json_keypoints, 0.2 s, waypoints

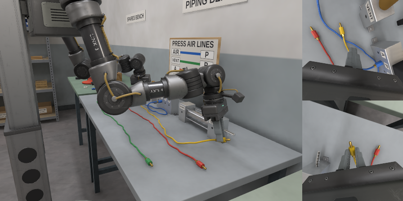R 452 -507 82, 11 -24 -96, -91 -42 0, 16. L 507 139 83, 24 19 -95, 74 -67 6, 0. Base. Camera -84 -938 394, 50 82 -28, 86 -52 1
{"right": {"points": [438.6, -478.2, 197.7, 468.1, -499.4, 82.0, 435.8, -514.4, 82.0]}, "left": {"points": [478.1, 116.1, 197.4, 514.7, 132.0, 83.8, 499.9, 145.4, 82.6]}, "base": [0.0, 0.0, 0.000]}

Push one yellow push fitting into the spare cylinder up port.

{"right": {"points": [437.7, -483.3, 193.6, 458.3, -509.3, 77.8, 439.1, -516.5, 77.8]}, "left": {"points": [478.9, 123.5, 197.3, 528.7, 128.2, 84.7, 486.6, 165.0, 81.5]}, "base": [-0.1, 0.0, 0.000]}
